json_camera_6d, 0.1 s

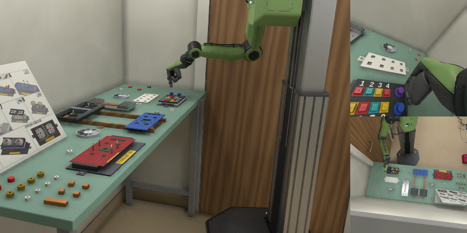R -16 -163 1897, -11 96 26, -76 -25 60, 0, tips 21 44 80, 17 48 125, 6 44 75, -10 40 66. Base. Camera 454, 3 -96 -28
{"arm": {"position": [-0.016, -0.163, 1.897], "rotation": [-0.636, 0.131, -0.760, -0.763, -0.249, 0.596], "gripper": 0.000, "thumb": [0.021, 0.044, 0.080], "index": [0.017, 0.048, 0.125], "middle": [0.006, 0.044, 0.075], "ring": [-0.010, 0.040, 0.066]}, "base": [0.000, 0.000, 0.000]}

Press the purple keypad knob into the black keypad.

{"arm": {"position": [-0.014, -0.155, 1.897], "rotation": [-0.550, 0.146, -0.822, -0.821, -0.277, 0.500], "gripper": 0.000, "thumb": [0.021, 0.044, 0.080], "index": [0.017, 0.048, 0.124], "middle": [0.006, 0.044, 0.074], "ring": [-0.010, 0.039, 0.067]}, "base": [0.000, 0.000, 0.000]}
